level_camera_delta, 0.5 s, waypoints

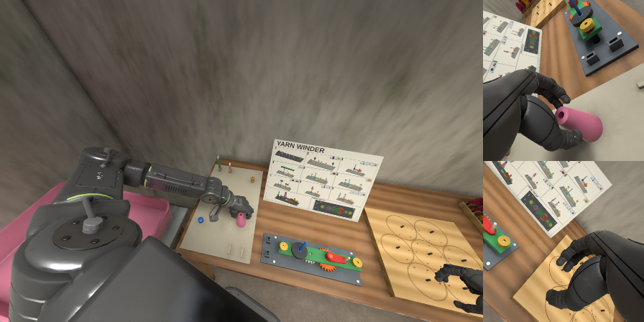R 494 487 45, 0 100 1, 7 -1 100, 33, tips 12 16 104, 20 62 105, 5 62 105, -9 34 55, -18 33 50. L -2 627 296, 0 100 1, -100 0 -5, 38, tips 13 -14 104, 20 -65 105, 5 -65 105, -8 -34 55, -18 -32 50. Base. Camera 700, 0 72 70, 100 0 0

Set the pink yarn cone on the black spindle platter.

R500500500500500500501t500500500i500500500m500500500r500500499l501500499 L500500500499499500485t500494500i500508500m500509500r500500499l500500500
